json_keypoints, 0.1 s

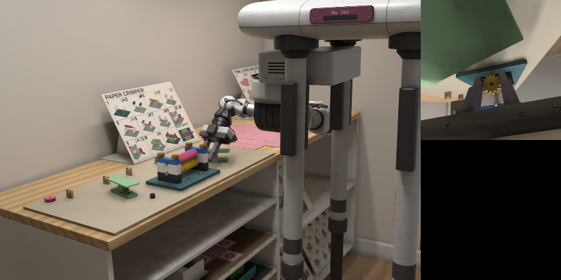R 607 -162 912, 0 71 -71, -100 -1 -1, 30. Base. Camera -386 1198 1381, 57 -79 -23, -82 -57 -4
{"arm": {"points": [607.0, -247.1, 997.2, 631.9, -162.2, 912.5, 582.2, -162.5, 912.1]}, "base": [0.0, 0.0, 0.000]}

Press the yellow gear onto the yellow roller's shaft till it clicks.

{"arm": {"points": [606.6, -243.8, 997.3, 617.0, -159.0, 912.4, 596.5, -159.1, 912.2]}, "base": [-0.1, -0.2, 0.000]}
